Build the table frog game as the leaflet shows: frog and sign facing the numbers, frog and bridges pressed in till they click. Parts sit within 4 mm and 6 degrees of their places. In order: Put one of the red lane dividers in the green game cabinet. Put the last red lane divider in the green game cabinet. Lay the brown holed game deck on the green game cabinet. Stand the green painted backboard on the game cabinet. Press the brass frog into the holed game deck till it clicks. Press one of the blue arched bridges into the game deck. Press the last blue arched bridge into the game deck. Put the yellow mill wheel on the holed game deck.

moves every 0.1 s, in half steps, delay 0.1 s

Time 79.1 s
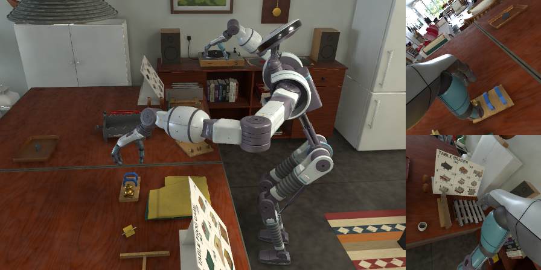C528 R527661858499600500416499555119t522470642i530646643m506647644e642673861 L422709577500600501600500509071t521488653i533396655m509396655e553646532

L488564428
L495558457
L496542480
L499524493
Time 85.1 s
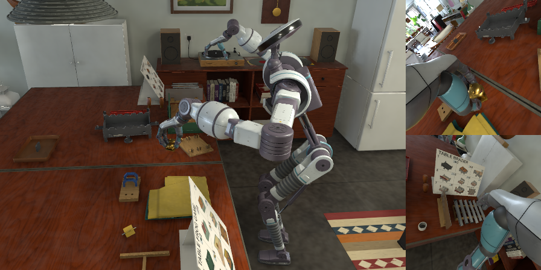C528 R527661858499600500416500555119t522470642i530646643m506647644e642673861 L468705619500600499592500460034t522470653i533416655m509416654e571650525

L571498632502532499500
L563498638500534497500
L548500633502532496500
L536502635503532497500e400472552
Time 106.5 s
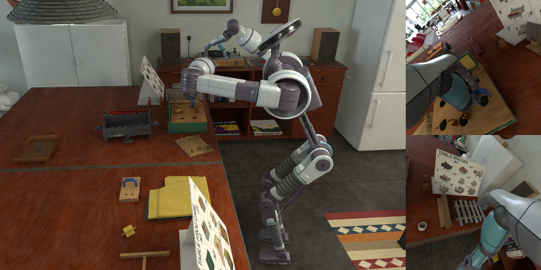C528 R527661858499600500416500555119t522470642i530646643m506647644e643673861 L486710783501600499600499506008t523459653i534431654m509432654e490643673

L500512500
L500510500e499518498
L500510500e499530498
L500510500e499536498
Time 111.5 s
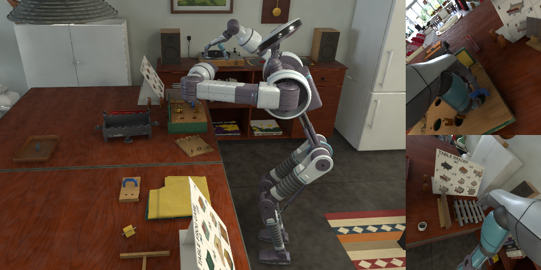C528 R527661858499600500416500555119t522470642i530646643m506647644e643673861 L486715783500600499600500506025t522467653i534422654m509422654e490653673

Lt499498500
L500498500t500498500
L500484500
L500466500t500499500e500476500
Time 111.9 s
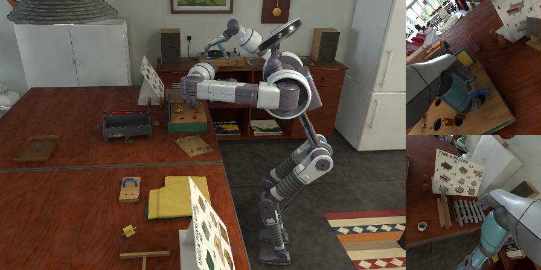C528 R527661858499600500416500555119t522470642i530646643m506647644e643673861 L486715783500600499600500506029t521467653i534418654m509418654e490653673

L500458500e500470500
L500460500
L500478500
hold
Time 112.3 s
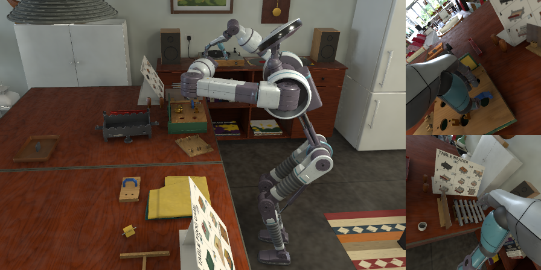C528 R527661858499600500416500555119t522470642i530646643m506647644e643673861 L486707783500600499600500506028t522466653i534418654m509418654e490648672

L500500500
hold
L500498497t500502500i499497500m500497500
L495488488500502500500t500506500i499494500m500494500
L489478472500506500500t500509500i500492500m500492500
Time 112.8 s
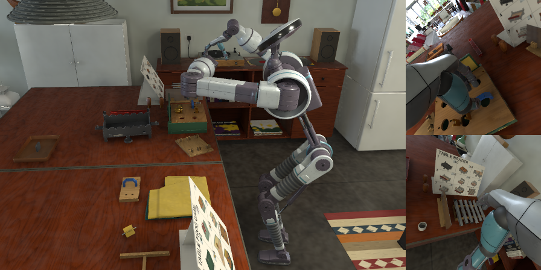C528 R527661858499600500416500555119t522470642i530646643m506647644e643673861 L486707783500600499600500506029t522467653i534417654m509417654e490648672

L480470446500512500500t500507500
L474468420500518500500e481476401
L463464395500522500500e480474367
L458464380500526500500e486476346
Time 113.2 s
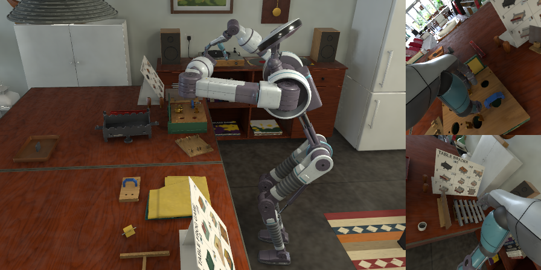C528 R527661859499600500416500555119t522470642i530646643m506647644e643673860 L483702773500600499600500498045t521475653i534409654m509409654e487644660

L456466372502526499500e496484335
L456468372502526499500e507488333
L456468372499528498500e518492337
L456468372499528498500e529496338
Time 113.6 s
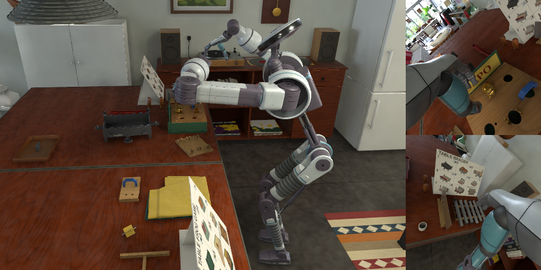C528 R527661858499600500416499555119t522470642i530646643m506647644e643673860 L474695748499600500598501480046t521475653i534409654m509409654e486640628

L455472370499528498500e541498341
L455474370502528499500e552502345
L456478369502528499500e559508354
L455484367502528499500e567512361
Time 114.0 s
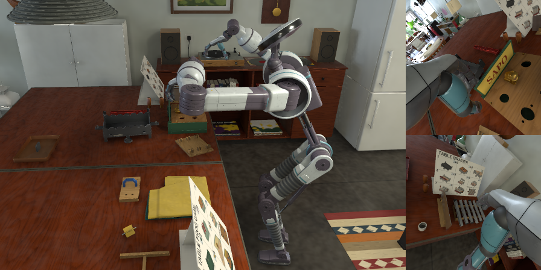C528 R527661858499600500416499555119t522470642i530646643m506647644e643673860 L466689722499600499592501460046t521475653i534409654m509409654e494640596

L453488369500528500500
L453490369500528500500
L455500367500528497500e578516394
L455502367500528497500
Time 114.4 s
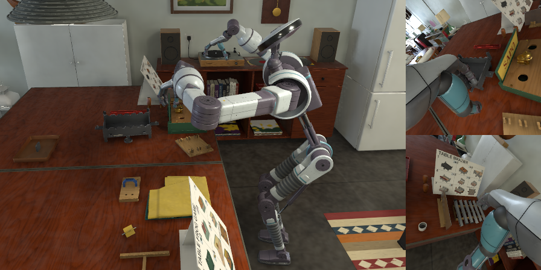C528 R527661858499600500416499555119t522470642i530646643m506647644e643673860 L457686695499600500582501442046t521475653i534409654m509409654e509643569

L453508369500528500500
L453514369500528500500
L453516369500528500500e563516441
L455520370499526498500e553510454
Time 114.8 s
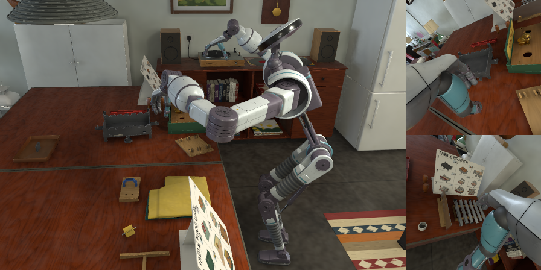C528 R527661858499600500416499555119t522470642i530646643m506647644e643673860 L450687671499600500570501429046t521475653i534409654m509409654e524647552

L456524372499526498500e545512464
L456530372500528500500e538516470
L456538372500528500500e530520477
L456538372500528500500e520520486
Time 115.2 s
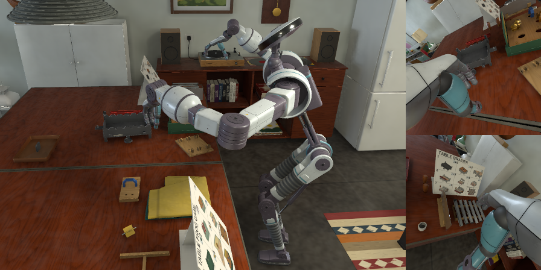C528 R527661858499600500416499555119t522470642i530646643m506647644e643673860 L440692641500600500553500415046t521475653i534409654m509409654e534650543

L456536375500528500500e510516494
L459546375497526500500e500514500
L457548376497526500500e487518509
L457550379497526500500e480516514
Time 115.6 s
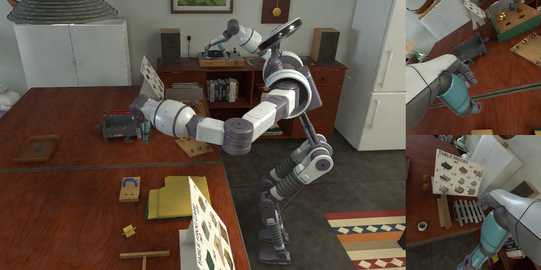C528 R527661858499600500416499555119t522470642i530646643m506647644e643673860 L431700615500600501535501407046t521475653i534409654m509409654e537654541

L458556383497526500500e471516522
L462564391497524500500e465518527
L469566408497520500500
L475568431497516500500
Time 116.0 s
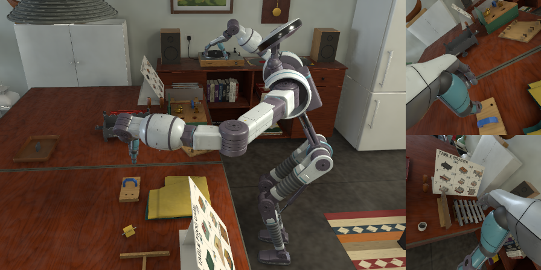C528 R527661858499600500416499555119t522470642i530646643m506647644e643673860 L423711591500600502518502402046t521475653i534409654m509409654e533657545

L483556459497510500500
L492544481
L498524494
hold
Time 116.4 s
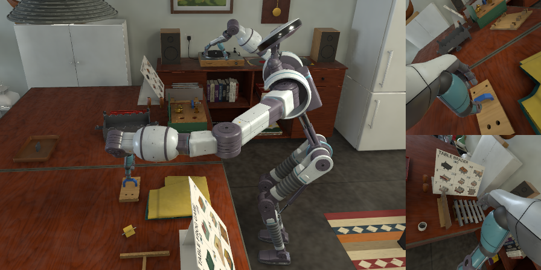C528 R527661858499600500416500555119t522470642i530646643m506647644e643673860 L420723581500600502510502401046t521475653i534409654m509409654e528662549

L500500503497500500500
hold
L498502501t500497500i500501500m500501500
L500516500t500494500i500504500m500504500
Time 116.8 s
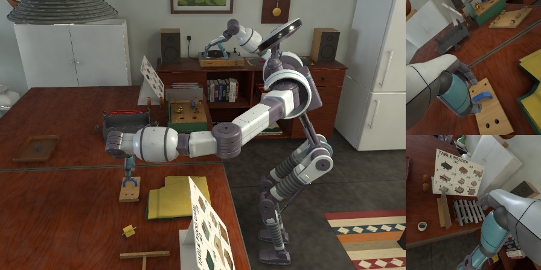C528 R527661858499600500416499555119t522470642i530646643m506647644e643673860 L420724581500600500510500401046t521475653i534409654m509409654e528662549

L500532500500502500500
L502540499t500496500i500504500m500504500
L500536500t500496500i500504500m500504500
L500522500i500504500m500504500e503500500
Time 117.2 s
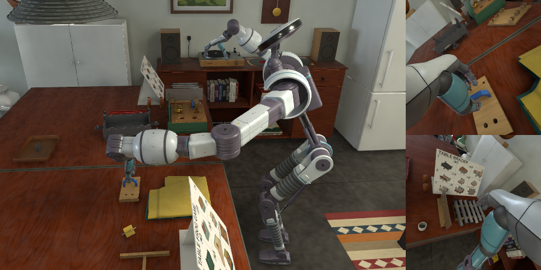C528 R527661858499600500416500555119t522470642i530646643m506647644e643673860 L420729581500600500509500400036t521470653i534413654m509413654e527664550

L500508500t500497500i500504500m500504500
Lt500496500i500504500m500504500
Li500504500m500504500
L500500500t500496500i500504500m500504500
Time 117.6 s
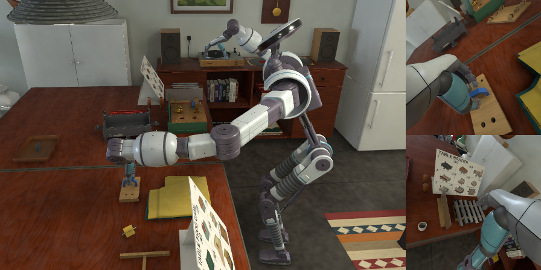C528 R527661858499600500416500555119t522470642i530646643m506647644e643673861 L420732581500600500509500400027t522466653i534418654m509418654e527665550

Lt500496500i500504500m500504500
Lt500496500i500504500m500504500
Lt500496500i500504500m500504500
Lt499496500i500505500m500504500
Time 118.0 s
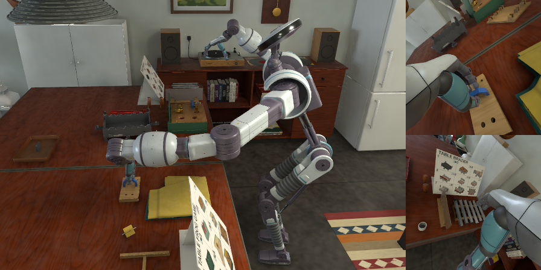C528 R527661858499600500416500555119t522470642i530646643m506647644e643673861 L420732581500600500509500400018t522461653i534423654m509423654e527665550

Lt499496500i500505500m500504500
Lt500501500i500505500m500504500
Lt501494498i499503499m500502499
Lt502478493i498509497m500508496
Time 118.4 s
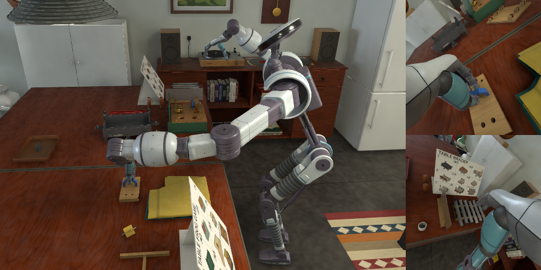C528 R527661858499600500416500555119t522470642i530646643m506647644e643673861 L420732581500600500509500400012t521459654i534428655m509427655e527665550

Lt504464486i497514494m499513493
Lt507462483i497517492m499516491
Li497518492m498517491
hold
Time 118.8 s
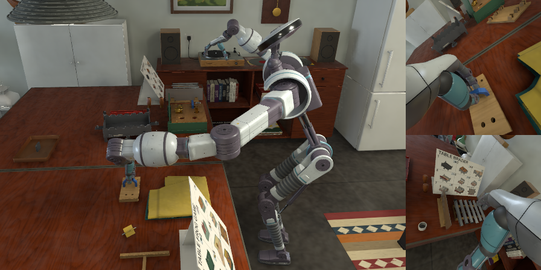C528 R527661858499600500416500555119t522470642i530646643m506647644e643673861 L420732580500600500509500400008t522456653i534428654m509428654e527665550

Lt505465484
hold
hold
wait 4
L500484500
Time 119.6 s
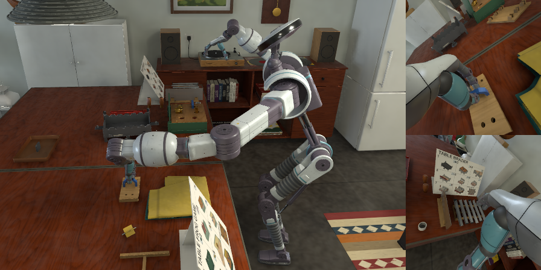C528 R527661858499600500416500555119t522470642i530646643m506647644e643673861 L420732581500600500509500400008t522456653i535428654m508428654e527665550

L500464500
L500442500
L500434500
L500440500
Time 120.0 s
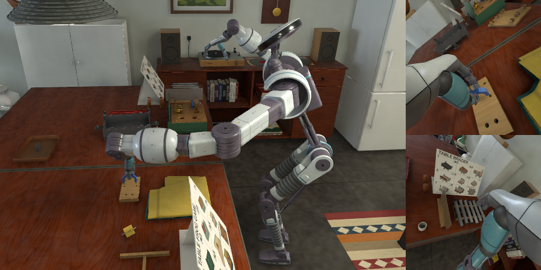C528 R527661858499600500416500555119t522470642i530646643m506647644e643673861 L420724580500600500509500400008t522456653i535428654m508428654e527663549

L500458500
L500478500
hold
hold
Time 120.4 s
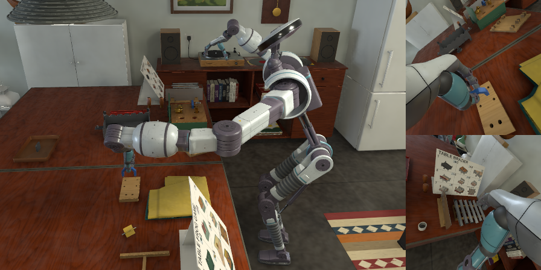C528 R527661858499600500416500555119t522470642i530646643m506647644e643673861 L420716580500600500509500400008t522456653i535428654m508428654e528660549

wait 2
L502482506500498500500
L506464513500496500500e508480491
L516450537500490500500
L528448560500482500500
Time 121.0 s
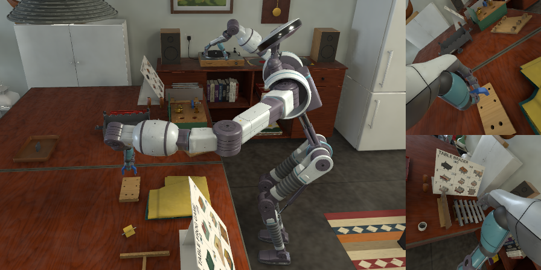C528 R527661858499600500416500555119t522470642i530646643m506647644e643673861 L420713582500600500511500401008t522456653i535428654m508428654e528658548

L541452588500476500500
L551460609501470502500
L556474621503466500500e551484464
L559482624503464500500
